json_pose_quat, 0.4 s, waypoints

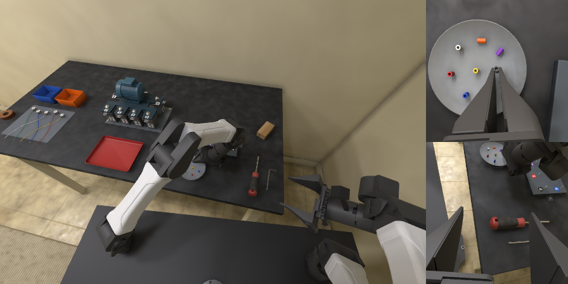R 215 -181 224, 38 75 -54, 92 -36 15, 75. L 389 123 28, -3 50 -87, 100 8 1, 5. Camera 26 7 696, 57 6 -82, 10 -99 0
{"right": {"position": [0.215, -0.181, 0.224], "rotation": [0.214, -0.704, -0.524, -0.428], "gripper": 0.075}, "left": {"position": [0.389, 0.123, 0.028], "rotation": [0.185, -0.655, -0.710, -0.179], "gripper": 0.005}}

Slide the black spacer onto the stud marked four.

{"left": {"position": [0.389, 0.123, 0.025], "rotation": [0.186, -0.656, -0.709, -0.181], "gripper": 0.000}}
